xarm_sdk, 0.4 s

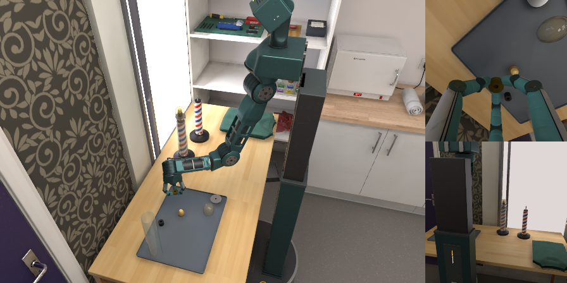R 426 160 121, -1 0 -100, -43 90 0, 23, tips 0 -20 152, 18 10 152, -17 10 152. Base. Camera -56 1059 1271, 23 -73 -64, -96 -29 -1
arm.set_servo_cartesian([425.6, 159.6, 121.5, 180.0, -0.7, -154.6])
arm.set_gripper_position(135)
arm.move_thumb(0.0, -19.8, 152.0)
arm.move_index(17.6, 10.2, 152.1)
arm.move_middle(-17.3, 10.0, 151.9)
base.move(0.0, 0.0, 0.0)

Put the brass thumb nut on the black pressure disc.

arm.set_servo_cartesian([491.9, 102.0, 177.3, 180.5, -0.8, -155.1])
arm.set_gripper_position(48)
arm.move_thumb(0.0, -9.5, 147.6)
arm.move_index(5.8, 2.8, 146.5)
arm.move_middle(-5.0, 2.1, 145.5)
base.move(0.1, 0.0, 0.0)
